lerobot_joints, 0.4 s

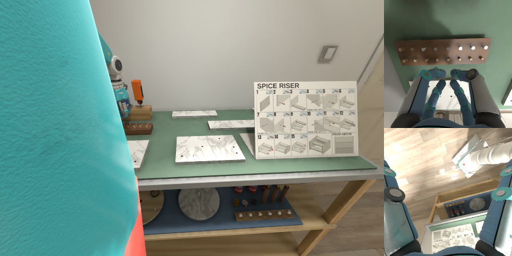R joints 75 54 -52 119 96 -104 -10, 377 -184 373, 0 0 -100, 0 100 0, 126, tips 0 -105 99, 104 0 100, 0 104 100, -104 0 100. L joints 21 101 -87 69 -38 40 -36, 162 764 118, 0 0 -100, 96 27 0, 17, tips 0 16 123, 15 0 123, 0 -15 123, -15 0 123. Torso joints 621. Base. Head 59 30. Camera 122 78 401, 44 74 -50, 86 -51 0
{"right_j1.pos": 74.9, "right_j2.pos": 53.8, "right_j3.pos": -51.8, "right_j4.pos": 118.5, "right_j5.pos": 96.2, "right_j6.pos": -104.1, "right_j7.pos": -10.1, "right_grip.pos": 100, "right_thumb_x.pos": 0.0, "right_thumb_y.pos": -104.6, "right_thumb_z.pos": 99.3, "right_index_x.pos": 103.9, "right_index_y.pos": 0.0, "right_index_z.pos": 100.4, "right_middle_x.pos": 0.0, "right_middle_y.pos": 103.9, "right_middle_z.pos": 100.4, "right_ring_x.pos": -103.9, "right_ring_y.pos": 0.0, "right_ring_z.pos": 100.4, "left_j1.pos": 20.9, "left_j2.pos": 101.3, "left_j3.pos": -86.5, "left_j4.pos": 69.2, "left_j5.pos": -38.0, "left_j6.pos": 39.7, "left_j7.pos": -36.3, "left_grip.pos": 14, "left_thumb_x.pos": 0.0, "left_thumb_y.pos": 15.8, "left_thumb_z.pos": 123.0, "left_index_x.pos": 14.7, "left_index_y.pos": 0.0, "left_index_z.pos": 122.6, "left_middle_x.pos": 0.0, "left_middle_y.pos": -15.1, "left_middle_z.pos": 122.8, "left_ring_x.pos": -14.7, "left_ring_y.pos": 0.0, "left_ring_z.pos": 122.6, "t1.pos": 621.4, "forward.pos": 0.0, "left.pos": 0.0, "turn_left.pos": 0.0, "pan.pos": 59.1, "tilt.pos": 29.9}

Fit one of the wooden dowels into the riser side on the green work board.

{"right_j1.pos": 74.9, "right_j2.pos": 53.7, "right_j3.pos": -51.9, "right_j4.pos": 118.5, "right_j5.pos": 96.2, "right_j6.pos": -104.1, "right_j7.pos": -10.1, "right_grip.pos": 100, "right_thumb_x.pos": 0.0, "right_thumb_y.pos": -105.3, "right_thumb_z.pos": 99.6, "right_index_x.pos": 105.2, "right_index_y.pos": 0.0, "right_index_z.pos": 99.2, "right_middle_x.pos": 0.0, "right_middle_y.pos": 105.2, "right_middle_z.pos": 99.2, "right_ring_x.pos": -105.2, "right_ring_y.pos": 0.0, "right_ring_z.pos": 99.2, "left_j1.pos": 20.1, "left_j2.pos": 101.0, "left_j3.pos": -86.7, "left_j4.pos": 68.4, "left_j5.pos": -36.9, "left_j6.pos": 39.5, "left_j7.pos": -36.7, "left_grip.pos": 16, "left_thumb_x.pos": 0.0, "left_thumb_y.pos": 16.2, "left_thumb_z.pos": 122.6, "left_index_x.pos": 16.8, "left_index_y.pos": 0.0, "left_index_z.pos": 123.3, "left_middle_x.pos": 0.0, "left_middle_y.pos": -16.9, "left_middle_z.pos": 123.6, "left_ring_x.pos": -16.8, "left_ring_y.pos": 0.0, "left_ring_z.pos": 123.3, "t1.pos": 621.4, "forward.pos": 0.3, "left.pos": 0.0, "turn_left.pos": 0.0, "pan.pos": 59.0, "tilt.pos": 30.0}
